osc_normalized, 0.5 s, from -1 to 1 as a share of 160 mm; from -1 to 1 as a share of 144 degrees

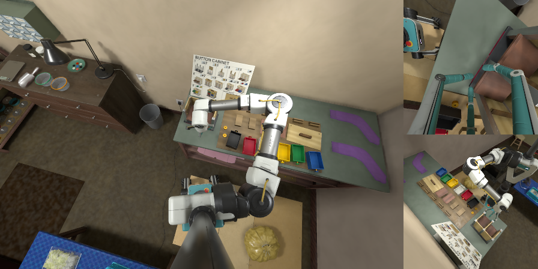R 487 -54 66, 19 -8 -98, 90 -39 21, 42, tips 0 1 197, 35 20 199, -35 21 200. Base. Camera 97 -10 1031, 35 -3 -94, -9 -100 0

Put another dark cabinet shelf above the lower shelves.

[0.022, -0.009, -0.004, 0.000, 0.000, -0.003, 0.52, 0.000, 0.000, 0.000, 0.000, 0.000, 0.000, 0.000, 0.000, 0.000, 0.000, 0.000, 0.000]
